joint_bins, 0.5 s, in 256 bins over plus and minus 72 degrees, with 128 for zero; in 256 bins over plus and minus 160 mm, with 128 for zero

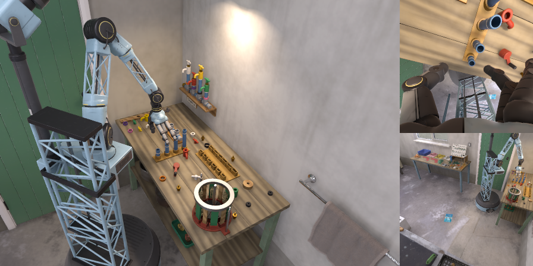R joints -26 26 -44 137 36 28 64, 476 -99 178, -1 -3 -100, -36 -93 3, 82, tips 0 -54 176, 30 124 157, 0 51 178, -30 124 157. Torso joints 527. Base. Camera -801 -874 1291, 75 29 -59, 39 -92 5

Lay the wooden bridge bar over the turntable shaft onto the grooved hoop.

111 143 132 110 136 137 157 138 128 128 128 128 128 128 128 128 128 128 128 128 128 128 128 128
